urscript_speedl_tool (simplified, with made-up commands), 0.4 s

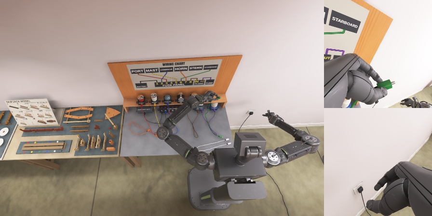R 856 1441 726, -33 81 48, 91 14 39, 12, tips 13 22 105, 13 57 106, 5 36 62, -9 33 56, -18 33 50. L 327 1044 669, 91 38 -18, -20 0 -98, 2, tips 13 -30 104, 14 -51 105, 6 -38 52, -9 -37 47, -18 -35 43. Base. Camera 1538, -6 87 50, 100 6 0

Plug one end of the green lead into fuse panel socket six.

right: speedl(in_tool([0.000, 0.000, 0.000, 0.00, 0.00, 0.00]), a=5)
right: rq_move(218)
right: set_thumb([0.000, 0.000, 0.000])
right: set_index([0.000, 0.000, 0.000])
right: set_middle([0.000, 0.000, 0.000])
right: set_ring([0.000, 0.000, 0.000])
right: set_little([0.000, 0.000, 0.000])
left: speedl(in_tool([0.230, -0.008, -0.108, 0.19, 0.19, -0.04]), a=5)
left: rq_move(254)
left: set_thumb([0.004, -0.001, 0.000])
left: set_index([0.000, 0.000, 0.000])
left: set_middle([0.000, 0.000, 0.000])
left: set_ring([0.000, 0.000, 0.000])
left: set_little([0.000, 0.000, 0.000])
set_base([0.000, 0.000, 0.000])
